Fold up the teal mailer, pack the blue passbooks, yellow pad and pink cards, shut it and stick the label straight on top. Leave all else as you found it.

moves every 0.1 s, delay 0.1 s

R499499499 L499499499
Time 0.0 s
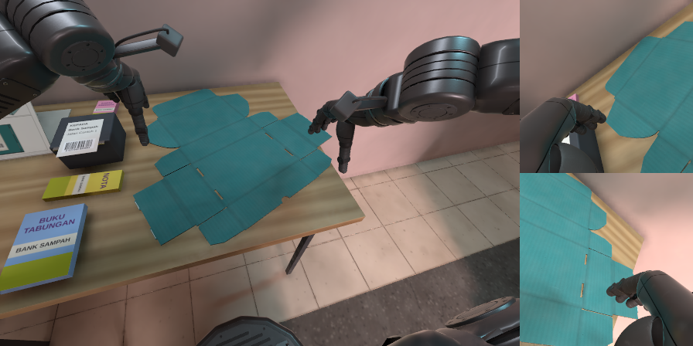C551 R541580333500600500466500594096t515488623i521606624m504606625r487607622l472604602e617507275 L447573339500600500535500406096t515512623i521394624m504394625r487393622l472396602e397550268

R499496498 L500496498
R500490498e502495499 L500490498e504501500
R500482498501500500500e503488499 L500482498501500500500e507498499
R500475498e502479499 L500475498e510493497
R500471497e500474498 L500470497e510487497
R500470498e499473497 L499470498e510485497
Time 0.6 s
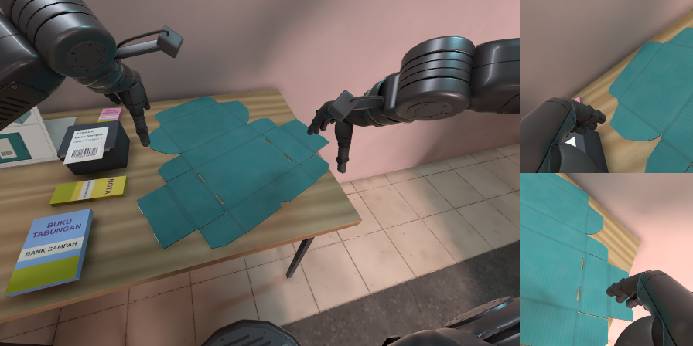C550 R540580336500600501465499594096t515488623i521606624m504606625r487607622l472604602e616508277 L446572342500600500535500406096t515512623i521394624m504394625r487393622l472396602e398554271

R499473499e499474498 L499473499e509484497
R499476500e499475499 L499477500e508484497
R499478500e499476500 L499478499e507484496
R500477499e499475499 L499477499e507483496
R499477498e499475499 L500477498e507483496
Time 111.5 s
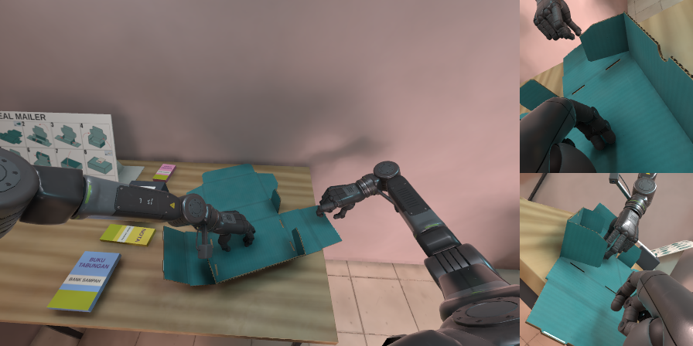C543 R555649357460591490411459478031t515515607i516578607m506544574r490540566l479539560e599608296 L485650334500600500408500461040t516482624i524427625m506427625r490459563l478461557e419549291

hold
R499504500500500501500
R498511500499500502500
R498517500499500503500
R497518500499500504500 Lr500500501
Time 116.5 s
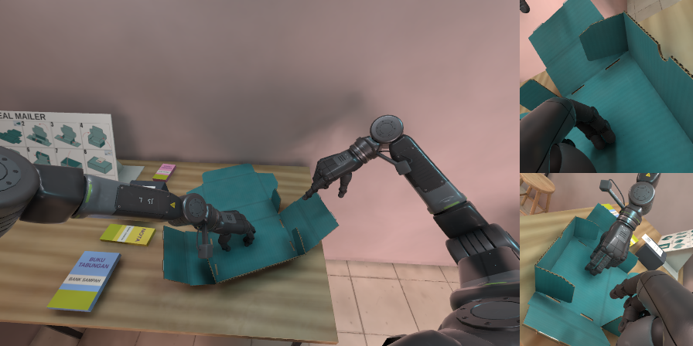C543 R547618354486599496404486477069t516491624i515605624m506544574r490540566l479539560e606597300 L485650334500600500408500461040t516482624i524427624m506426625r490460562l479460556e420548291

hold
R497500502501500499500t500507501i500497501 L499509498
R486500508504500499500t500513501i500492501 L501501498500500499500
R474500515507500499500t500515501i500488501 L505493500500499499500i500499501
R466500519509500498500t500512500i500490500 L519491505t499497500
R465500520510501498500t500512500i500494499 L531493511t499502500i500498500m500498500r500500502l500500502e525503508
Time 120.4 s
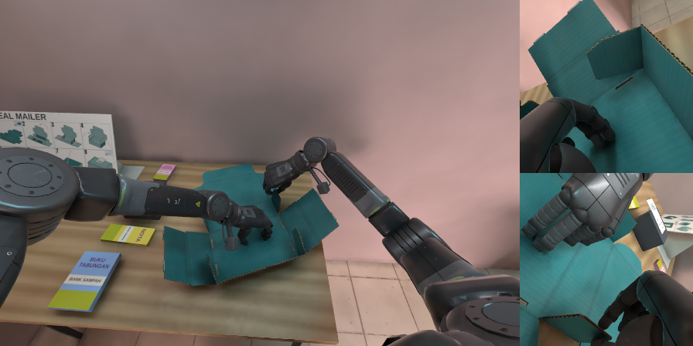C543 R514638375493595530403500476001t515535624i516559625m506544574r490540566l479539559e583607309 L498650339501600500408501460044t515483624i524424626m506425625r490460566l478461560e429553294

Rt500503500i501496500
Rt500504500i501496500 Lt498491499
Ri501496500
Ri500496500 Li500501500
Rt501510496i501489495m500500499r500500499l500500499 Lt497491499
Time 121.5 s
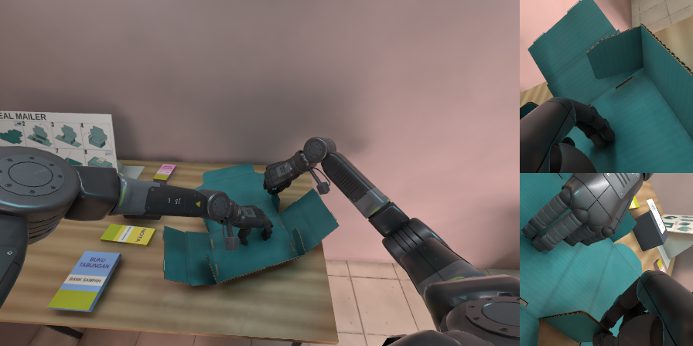C543 R514638375493595530403500476000t515540623i517552625m506544570r490540562l479540555e583607309 L498650339500600500409500460043t516483625i523424626m507424625r490460566l478461560e429552294

R500500501
R500499500m500500497r500501497l500501498 Lm500500501
R501497495501500500500 Lt496490499i500499501
R503494490502500500500m500500497l500501498 Lm500501501
R504493486502500500500r499501499 Lt496490498
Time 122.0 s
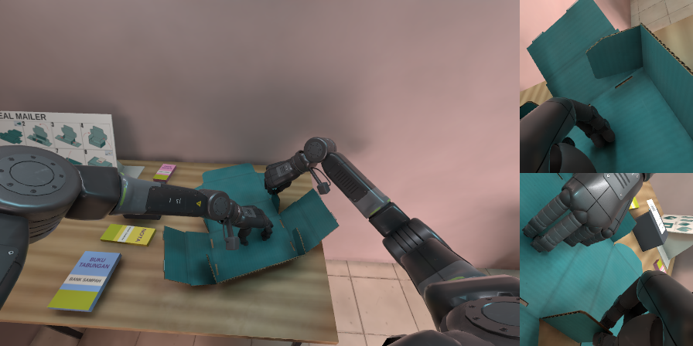C543 R514637375492595530403500476000t515541623i517552625m506544566r490541558l479540553e584607309 L498650339499600500409499460042t516482624i524426625m507424625r490460566l478461560e430552294

R505494485502500500500 Lm499501501
R505495484502500500500m500501498r500501499l500501499
R506496483502500500500
R506497482502500500500 Li501497500
R506499481t505528486i506471483r499501499
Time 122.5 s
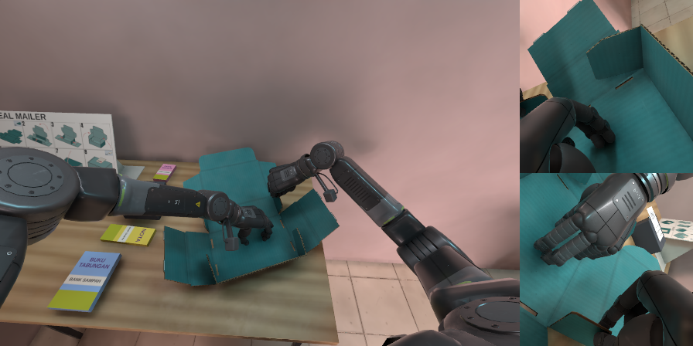C543 R516634368492593535403500477000t514541623i517552625m506545563r490542556l478542551e590608304 L498650339501600500408501460040t514481624i523426625m506424625r490460566l478461560e429553294

R506501481501500500500 Lt498492499
R505503481501500500500 Lt498492500i500498501
R505505482502499500500 Li500498501
R505507483501499500500
R505508483501499500500 Lm500501501
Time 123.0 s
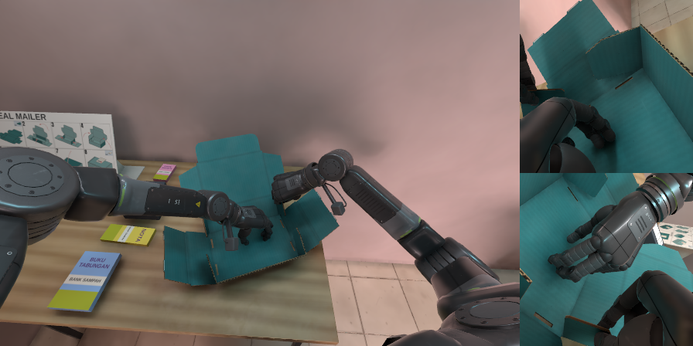C543 R519634361491592539403500477000t514541623i517552625m506545562r489542556l478542551e597609298 L498650339500600500408500460040t514480624i524425625m506424625r490460566l478461560e429552294

R505510483501500500500 Lt499493500
R505511484501500500500
R505513485501500500500 Lt499494500
R504514487501500499500
R504514488501500499500
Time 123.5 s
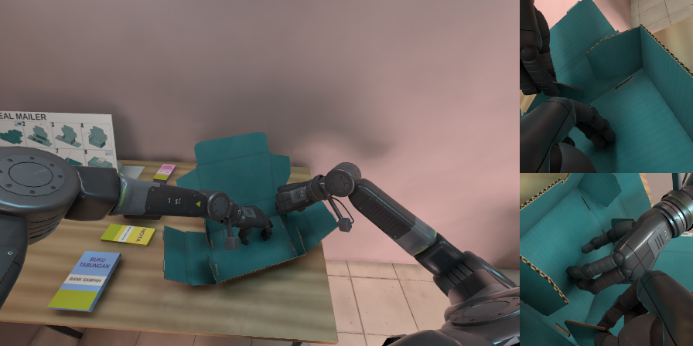C543 R521637354489590542403499477000t514541623i517552625m506545562r489542556l478542551e603609291 L498650339500600500408500460040t514480625i524425626m506425626r490460566l478461560e429552295

R503514489501500499500 Lt500495499
R503513491e504504487
R501510494t507528486r500501500
R500506498
Li500497500
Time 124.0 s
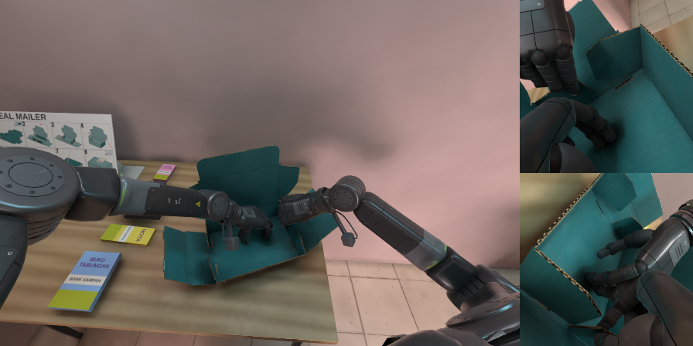C543 R523641349489589545403500477000t514541623i517552625m506545562r489543556l478542551e605610285 L498650339500600500408500460041t514481624i524425626m506425625r490460566l478461560e429553294

Lt501495500
Lm501500500
L495501496
L491479493t501496500i500499500e485483495
L488457492e478468490
L486439493t500503500i500502500m499500500e477455487
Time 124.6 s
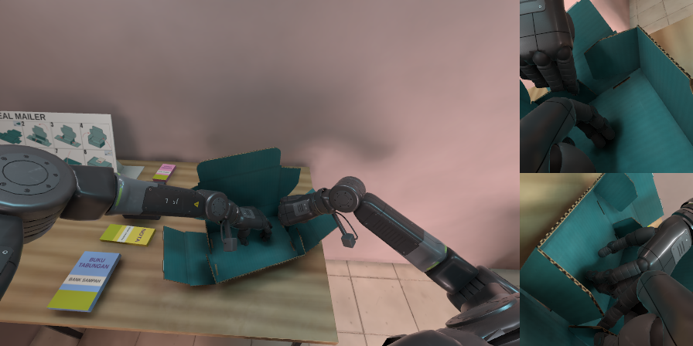C543 R522642349489589545403500477000t514541623i517552625m506545562r490543556l478542551e605610284 L497648337500600499408500460038t515477624i524422626m507425625r490460566l478461560e427550293

R499503499500500500500 L481440489500500499500t500504500i500502500e473458483
L473447487501500496500t500504500
L460461483503500493500i500501500
L448476481504501489500
L441488478505501487500
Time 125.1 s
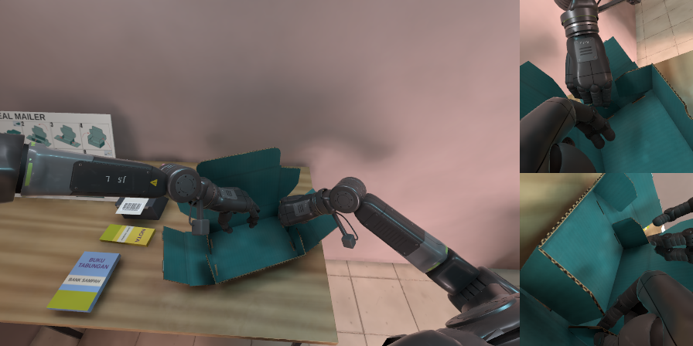C543 R522642349489589545403499477000t514541623i517552625m506545562r490543556l478542551e605610284 L486623332504600502408505460041t515481624i524424625m506425625r490460566l478461560e410534283

L438494478505501486500
L438495478505500486500
Rt508529486i506472484 L438496478505500486500
L439496478505501486500
L439496478505501486500
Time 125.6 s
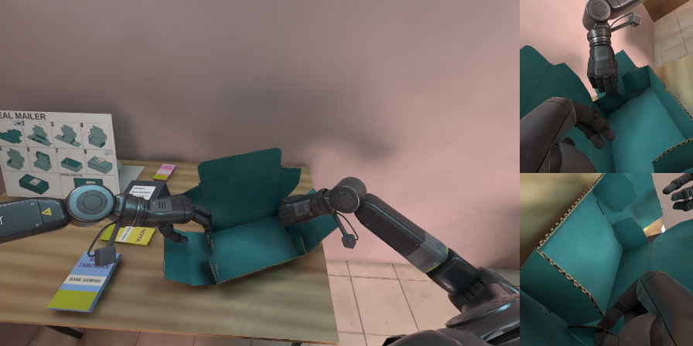C543 R523642349489589545403499477000t514541623i517552625m506545562r490543556l478542551e606610284 L460618322526596511412529462041t515481624i524425625m506425625r490460566l478461560e378552256

L442501480505501487500
L447510482504500488500
L460523486503500491500
L479535493
L494540498501501498500
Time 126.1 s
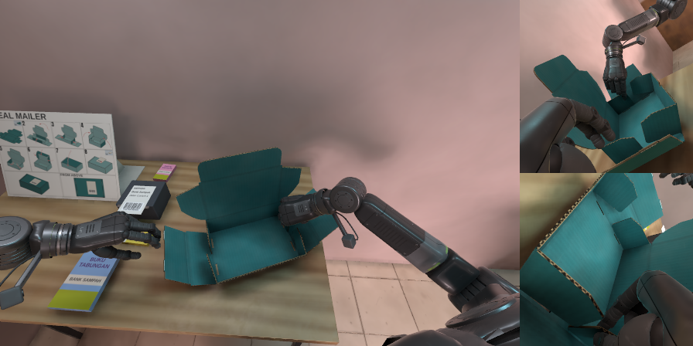C543 R523642349489588545403499477000t514541623i517552625m506545562r490543556l478542551e606610284 L434621313545587519419549466041t515481624i524425625m506425625r490460566l478461560e369567230

L502538501
L502528501500500500500
L502515501
hold
L500500500
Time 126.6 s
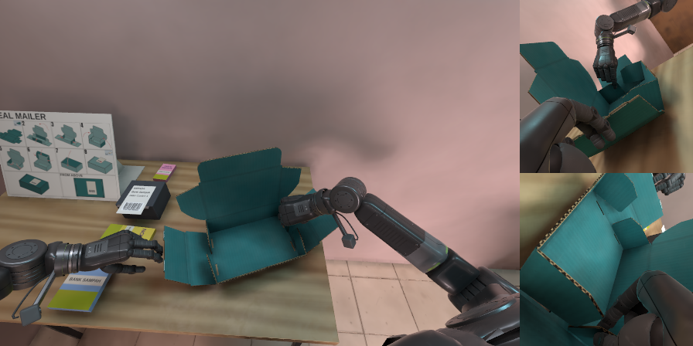C543 R523642349489589545403499477000t515541623i517552625m506545562r490543556l478542551e606610284 L433636313547586519420550467041t515481624i524425625m506425625r490460566l478461560e371575232

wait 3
L499500500
hold
hold
L500499500
hold
hold
L510500504500501500500
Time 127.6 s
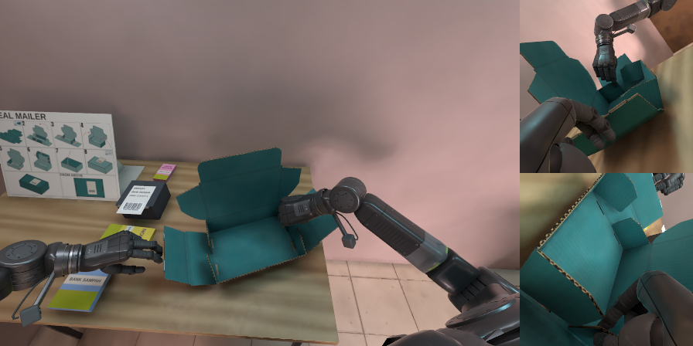C543 R523642349489589545403500477000t515541623i517552625m506545562r490543556l478542551e606610284 L433636312546586519420550467041t515481624i524425625m506425625r490460566l478461560e371575231

L520498507
L527492509500502500500
L526485509500502500500
L526481510500502500500
L527483510500502500500
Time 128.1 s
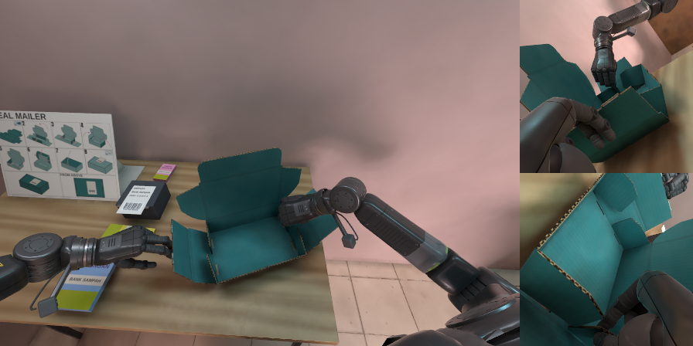C543 R523642349489589545403500477000t515541623i517552625m506545562r490543556l478542551e606610284 L441633315547586518419550469041t515481624i524425625m506425625r490460566l478461560e372575236

L529487510
L531491510500502500500
L532494511m501499500
L532497511500502500500
L531501511
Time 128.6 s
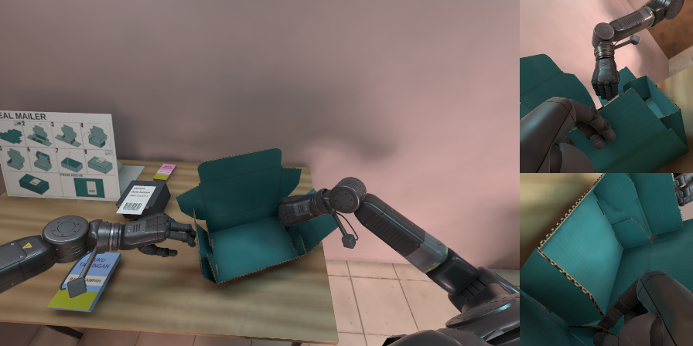C543 R523642349489589545403500477000t515541623i517552625m506545562r490543556l478542551e606610284 L455628320547587517418550471041t515481624i524425625m506425625r490460566l478461560e375573246

L530506510499501501500
L528512510498501505500
L526517508497501510500
L520517506495501515500m499500500
L513517503494500520500i500497500
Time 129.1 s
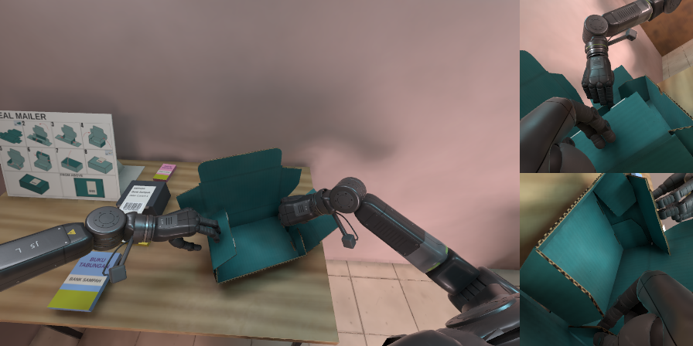C543 R523642349489589545403500477000t515541623i517552625m506545562r490543556l478542551e606610284 L468631325543589514415545471040t515481624i524427625m507426625r490460566l478461560e381572258

L507519501492500524500m499498501
L502521500492500526500i500496501
L498520500494500520500m500497502
Li501495502m500497503
Lm500497503
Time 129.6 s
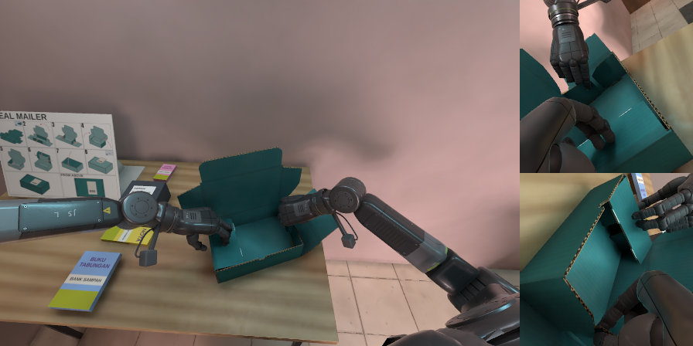C543 R523642349489588545403500477000t515541623i517552625m506545562r490543556l478542551e606610284 L471636326512599504406513469041t515481624i523425625m506425624r490460566l478461560e393550276

Rt509529485 Li500499500m500501501
Li500501500
Lm500503500
Li500502499m500503499
Li500502499m500503499
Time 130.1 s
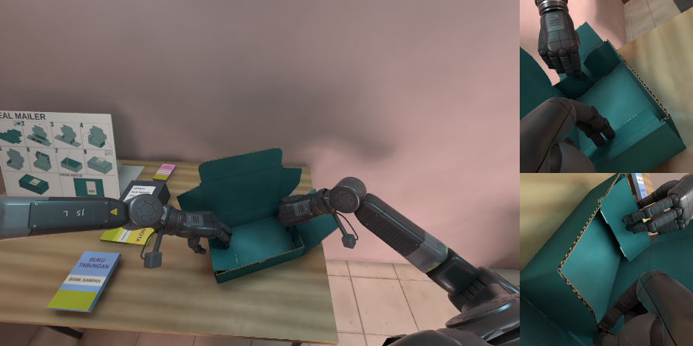C543 R523642349489589545403500477000t515541623i517552625m506545562r490543556l478542551e606610284 L470639326509600503406509469044t515482624i524422626m506422627r490460566l478461560e395549277

Li500502499m500503499
Lt500499500i499500500
L499502499499500502500t500496500m500502499
L499504499498500505500
L499505499498500506500t500496500m500501499
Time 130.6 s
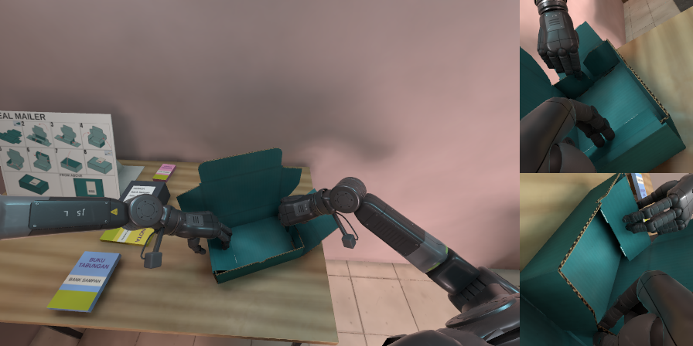C543 R523642349489589545403499477000t515541623i517552625m506545562r490543556l478542551e606610284 L470639325508600503405509469042t515480624i523423625m506422626r490460566l478461560e396549277

L499505500498500506500t500496500
L499504500498500504500i501500500
L498503500t500497500m500499500
L498502499t500497500
L498503499t500497500
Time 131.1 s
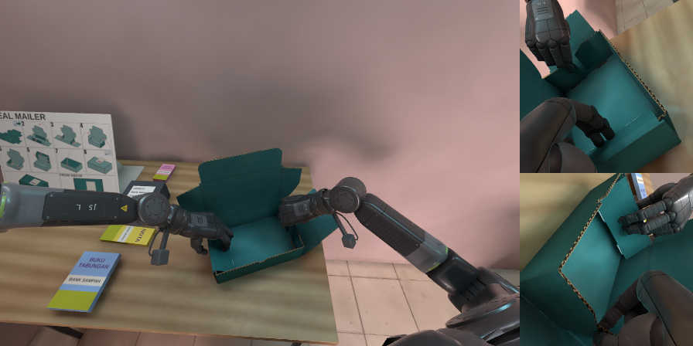C543 R523642349489589545403499477000t515541623i517552625m506545562r490543556l478542551e606610284 L470641325501600500405501468037t515475624i524423625m506422625r490460566l478461560e401545280

L498503499t500497500i499500500
L498503499t500497500
Lt500497500
L498502499t500497500m500499500
L497502499t500497500i501500500
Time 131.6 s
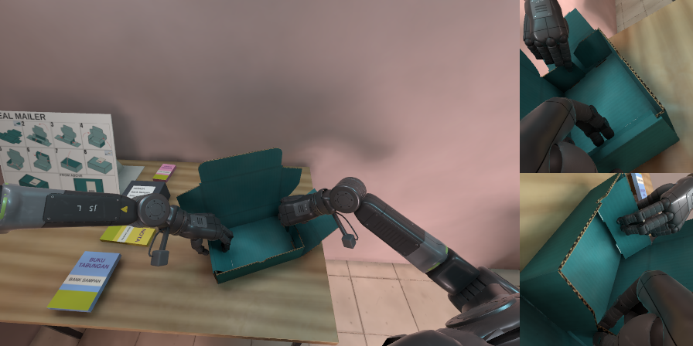C543 R523642349489589545403499477000t515541623i517552625m506545562r490543556l478542551e606610284 L469642325501600500405501468033t515470624i523422625m506422625r490460566l478461560e401545280

hold
L497501498t500498500
Lt500497500i500500501
L497501498m500500501
Lt499498500m500500501
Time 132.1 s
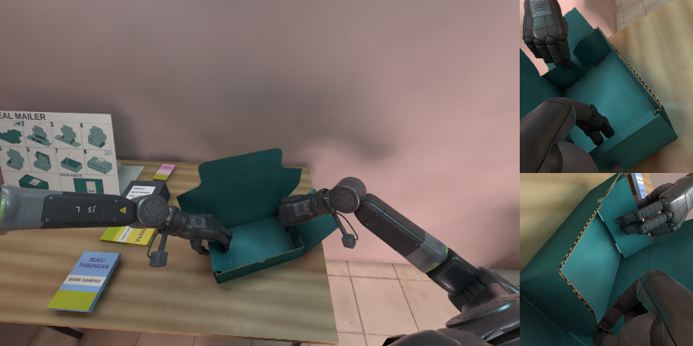C543 R523642349489589545403499477000t515541623i517552625m506545562r490543556l478542551e606610284 L469642325501600500405501468031t516467624i524420625m506420625r490460566l478461560e400546280

Lt499498500
L498501499t500498500i500500499
Lt500498500
Lt500497500
hold
Lt500497500
Lt501495498i499504500m500504499
L498502499m500505499r500500498l501499498
